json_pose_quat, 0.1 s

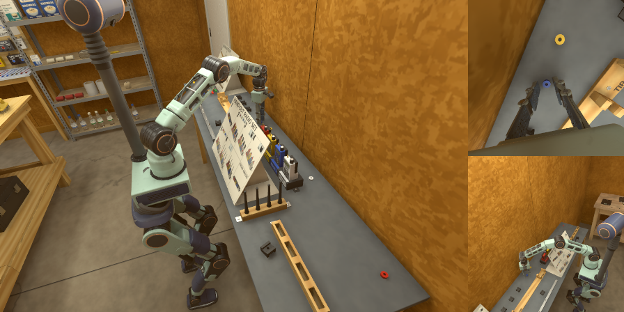R 584 346 874, 1 -1 -100, -75 -66 0, 34. Base. Camera 111 -833 1590, 19 77 -61, 95 -30 -9
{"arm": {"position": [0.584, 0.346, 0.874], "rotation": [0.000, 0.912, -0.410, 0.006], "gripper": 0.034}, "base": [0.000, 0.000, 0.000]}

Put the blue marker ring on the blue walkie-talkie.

{"arm": {"gripper": 0.001}}
